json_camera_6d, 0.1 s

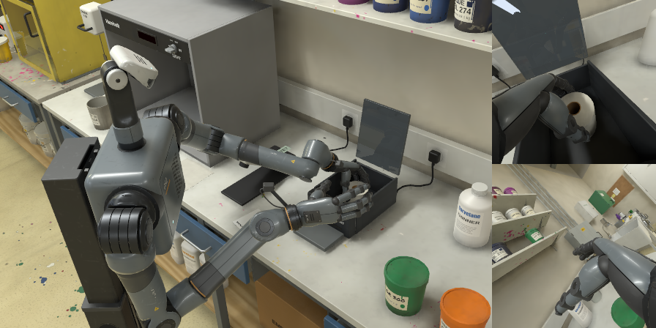R 244 59 1332, 69 -47 55, 67 13 -73, 96, tips 17 -13 122, 29 106 124, 6 107 125, -18 107 121. L 375 89 1847, 34 89 29, -73 45 -51, 74, tips 17 2 124, 27 -88 125, 6 -89 125, -16 -83 121. Camera 1234, -10 -82 -57
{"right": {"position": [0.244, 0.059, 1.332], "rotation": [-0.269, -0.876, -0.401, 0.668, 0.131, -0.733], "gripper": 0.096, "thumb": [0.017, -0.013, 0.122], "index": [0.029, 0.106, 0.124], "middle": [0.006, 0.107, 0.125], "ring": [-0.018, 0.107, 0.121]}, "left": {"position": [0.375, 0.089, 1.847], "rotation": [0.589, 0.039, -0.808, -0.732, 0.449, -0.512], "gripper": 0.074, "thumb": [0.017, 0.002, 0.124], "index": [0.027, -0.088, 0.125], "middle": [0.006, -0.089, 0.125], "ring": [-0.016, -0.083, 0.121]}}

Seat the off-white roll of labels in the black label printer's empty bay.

{"right": {"position": [0.244, 0.058, 1.332], "rotation": [-0.269, -0.875, -0.401, 0.668, 0.131, -0.733], "gripper": 0.096, "thumb": [0.017, -0.013, 0.122], "index": [0.029, 0.106, 0.124], "middle": [0.006, 0.107, 0.125], "ring": [-0.018, 0.107, 0.121]}, "left": {"position": [0.375, 0.089, 1.846], "rotation": [0.589, 0.038, -0.807, -0.732, 0.448, -0.513], "gripper": 0.079, "thumb": [0.017, 0.005, 0.124], "index": [0.027, -0.092, 0.125], "middle": [0.006, -0.092, 0.125], "ring": [-0.016, -0.086, 0.121]}}
